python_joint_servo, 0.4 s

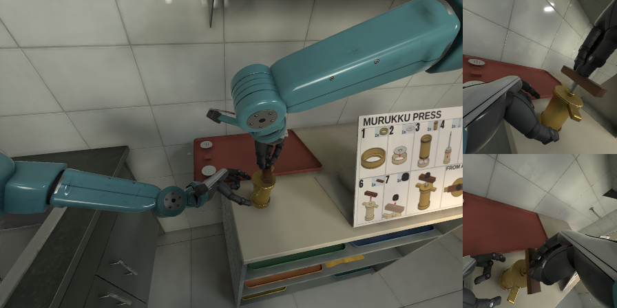R joints 141 24 -119 117 92 -91 133, 476 -157 168, -1 1 -100, 64 -76 -1, 17, tips 16 30 124, 23 61 125, 6 62 125. L joints 102 19 -124 103 143 24 23, 484 -115 56, -22 -88 -42, -97 25 -1, 52, tips 15 -1 124, 15 -93 125, 6 -43 74. Torso joints 231. Base. Head -10 40. Camera 184 -15 454, 75 -13 -64, -17 -98 0
right.servo_j([2.459, 0.412, -2.073, 2.041, 1.600, -1.587, 2.326])
right.gripper.move(0.017)
right.move_thumb(0.016, 0.030, 0.124)
right.move_index(0.023, 0.061, 0.125)
right.move_middle(0.006, 0.062, 0.125)
left.servo_j([1.788, 0.334, -2.167, 1.805, 2.496, 0.413, 0.407])
left.gripper.move(0.052)
left.move_thumb(0.015, -0.001, 0.124)
left.move_index(0.015, -0.093, 0.125)
left.move_middle(0.006, -0.043, 0.074)
torso.move(0.231)
base.move(0.000, 0.000, 0.000)
head.move(-0.175, 0.699)

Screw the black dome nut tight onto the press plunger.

right.servo_j([2.470, 0.755, -2.070, 2.255, 1.319, -1.177, 1.503])
right.gripper.move(0.002)
right.move_thumb(0.016, 0.046, 0.119)
right.move_index(0.022, 0.054, 0.123)
right.move_middle(0.006, 0.054, 0.122)
left.servo_j([1.788, 0.334, -2.167, 1.804, 2.495, 0.413, 0.407])
left.move_middle(0.006, -0.043, 0.075)
